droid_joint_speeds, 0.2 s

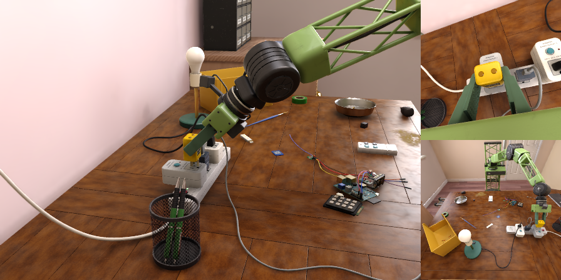R joints -17 66 47 -30 28 42, 1268 313 114, 69 -3 -72, -5 -100 0, 37. Torso joints 576. Base. Camera 1015 1091 453, 24 -90 -37, -97 -26 -2

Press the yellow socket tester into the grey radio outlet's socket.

[0.00, 0.00, 0.01, -0.01, 0.00, 0.01, 1.00, 0.000, 0.000, 0.000, 0.00]
